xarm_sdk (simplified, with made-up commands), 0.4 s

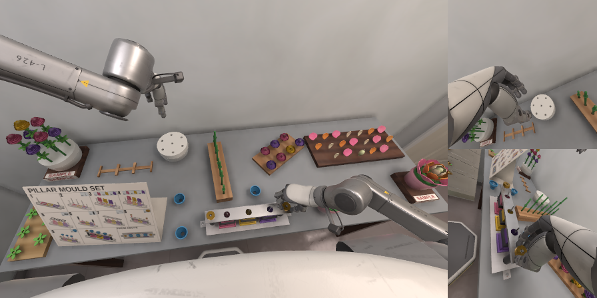R 303 -260 114, -1 0 -100, 57 82 -1, 21, tips 15 32 134, 27 66 134, 6 71 136, -11 44 67. L 582 139 382, 0 0 -100, -98 -17 0, 40, tips 14 -23 134, 25 -79 136, 6 -79 135, -11 -43 71. Base. Head -6 55. Camera 124 -9 785, 56 -6 -82, -11 -99 0
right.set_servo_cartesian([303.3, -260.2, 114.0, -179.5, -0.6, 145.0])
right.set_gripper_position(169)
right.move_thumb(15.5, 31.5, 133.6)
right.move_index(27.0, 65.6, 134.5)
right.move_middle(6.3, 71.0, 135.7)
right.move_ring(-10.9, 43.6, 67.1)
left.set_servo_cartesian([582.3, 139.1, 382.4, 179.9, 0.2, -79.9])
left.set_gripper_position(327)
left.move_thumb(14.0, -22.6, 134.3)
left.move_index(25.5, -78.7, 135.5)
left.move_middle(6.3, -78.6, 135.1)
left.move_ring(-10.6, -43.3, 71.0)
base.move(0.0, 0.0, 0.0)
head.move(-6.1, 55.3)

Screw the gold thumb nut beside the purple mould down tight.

right.set_servo_cartesian([305.7, -259.9, 114.4, -179.7, 0.0, 132.3])
right.set_gripper_position(24)
right.move_thumb(18.7, 61.8, 121.9)
right.move_index(23.3, 54.0, 130.9)
right.move_middle(5.8, 48.5, 125.8)
right.move_ring(-10.9, 44.6, 63.1)
left.set_servo_cartesian([583.7, 140.4, 381.9, 179.8, 0.2, -79.9])
left.set_gripper_position(328)
left.move_thumb(14.1, -22.6, 134.3)
left.move_index(25.4, -79.3, 135.5)
left.move_ring(-10.6, -43.0, 71.0)
